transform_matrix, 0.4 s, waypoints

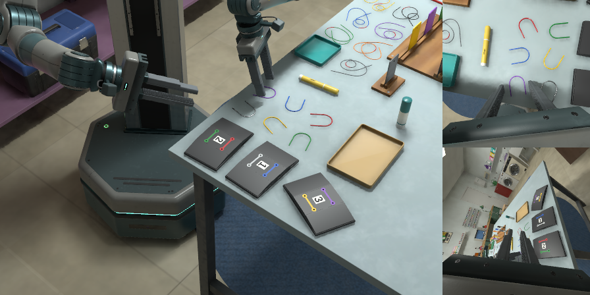R 595 230 220, -16 92 -37, 29 -31 -91, 21. L 313 404 31, 8 24 -97, 95 -30 0, 67. Camera 1683 378 1159, -70 -5 -71, -6 100 -1
right matrix: 0.945 0.286 -0.161 0.595 0.250 -0.311 0.917 0.230 0.212 -0.906 -0.365 0.220; gripper: 0.021
left matrix: 0.292 0.953 0.078 0.313 0.922 -0.303 0.243 0.404 0.256 0.001 -0.967 0.031; gripper: 0.067

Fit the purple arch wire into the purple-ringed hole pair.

right matrix: 0.945 0.285 -0.161 0.595 0.250 -0.313 0.916 0.230 0.211 -0.906 -0.367 0.220
left matrix: 0.292 0.953 0.078 0.313 0.921 -0.303 0.243 0.403 0.256 0.001 -0.967 0.011
